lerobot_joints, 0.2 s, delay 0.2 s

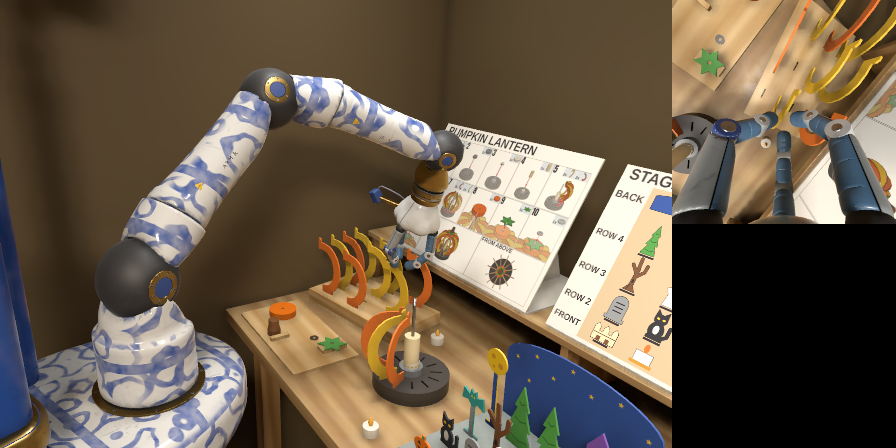R joints -5 44 -38 79 46 76 -32, 591 -86 160, 6 34 -94, 98 -18 -1, 17, tips 0 -17 146, 15 8 147, -15 8 146. Torso joints 517. Base. Camera -342 -685 616, 73 60 -33, 64 -77 1
{"j1.pos": -4.7, "j2.pos": 44.5, "j3.pos": -37.8, "j4.pos": 78.6, "j5.pos": 46.4, "j6.pos": 76.3, "j7.pos": -31.8, "grip.pos": 12, "thumb_x.pos": 0.0, "thumb_y.pos": -16.5, "thumb_z.pos": 146.3, "index_x.pos": 14.5, "index_y.pos": 8.2, "index_z.pos": 146.5, "middle_x.pos": -14.5, "middle_y.pos": 8.2, "middle_z.pos": 146.3, "t1.pos": 516.6, "forward.pos": 0.0, "left.pos": 0.0, "turn_left.pos": 0.0}

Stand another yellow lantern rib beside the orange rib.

{"j1.pos": -4.7, "j2.pos": 44.6, "j3.pos": -37.7, "j4.pos": 78.9, "j5.pos": 46.6, "j6.pos": 75.8, "j7.pos": -31.9, "grip.pos": 12, "thumb_x.pos": 0.0, "thumb_y.pos": -16.8, "thumb_z.pos": 146.6, "index_x.pos": 14.4, "index_y.pos": 8.3, "index_z.pos": 146.6, "middle_x.pos": -13.9, "middle_y.pos": 8.3, "middle_z.pos": 146.3, "t1.pos": 516.6, "forward.pos": 0.1, "left.pos": 0.2, "turn_left.pos": 0.0}
